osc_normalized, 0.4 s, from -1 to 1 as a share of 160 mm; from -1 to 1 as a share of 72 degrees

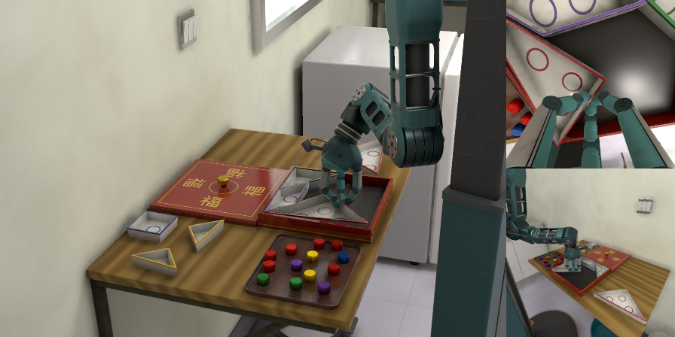R 246 -60 41, -1 0 -100, -46 -89 0, 0, tips 0 -11 152, 5 3 151, -5 3 152. Base. Camera -495 1176 820, 57 -70 -43, -79 -61 -4

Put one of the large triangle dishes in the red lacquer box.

[0.018, 0.021, -0.059, 0.000, 0.000, 0.000, 0.52, 0.000, 0.000, 0.000, 0.000, 0.000, 0.000, 0.000, 0.000, 0.000, 0.000, 0.000, 0.000]
